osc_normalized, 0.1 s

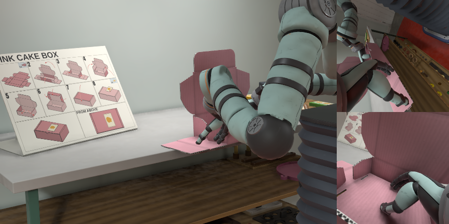R 453 101 17, 0 51 -86, 99 13 8, 48, tips 13 9 104, 18 69 106, 3 69 105. L 333 280 34, 47 24 -85, -22 96 15, 71, tips 12 3 104, 18 -81 105, 3 -81 105. Base. Camera -718 1144 385, 81 -56 -20, -57 -82 -2

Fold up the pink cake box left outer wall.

[0.000, 0.000, 0.000, 0.000, 0.000, 0.000, -0.29, 0.000, 0.000, 0.000, 0.000, 0.000, 0.000, 0.000, 0.000, 0.000, -0.037, 0.012, -0.073, 0.024, -0.112, 0.006, -0.77, 0.000, 0.000, 0.000, 0.000, 0.000, 0.000, 0.000, 0.000, 0.000, 0.000, 0.000, 0.000]
